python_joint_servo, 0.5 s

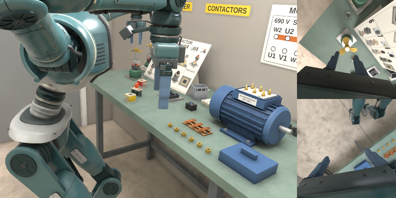R joints -2 115 22 129 -59 89 -136, 302 -311 1066, 0 0 -100, 0 100 0, 110. L joints 74 100 -57 67 86 -106 -146, 255 706 1029, 1 -1 -100, 91 -41 1, 45. Torso joints 358. Base. Camera 232 -865 1264, 7 93 -36, 100 -6 5
right.servo_j([-0.036, 2.002, 0.392, 2.249, -1.022, 1.553, -2.373])
right.gripper.move(0.110)
left.servo_j([1.292, 1.739, -0.999, 1.176, 1.508, -1.858, -2.549])
left.gripper.move(0.045)
torso.move(0.358)
base.move(0.000, 0.000, 0.000)

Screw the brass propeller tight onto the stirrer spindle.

right.servo_j([-0.039, 2.004, 0.393, 2.249, -1.021, 1.551, -2.373])
left.servo_j([1.154, 2.068, -0.977, 1.685, 1.799, -1.770, -2.151])
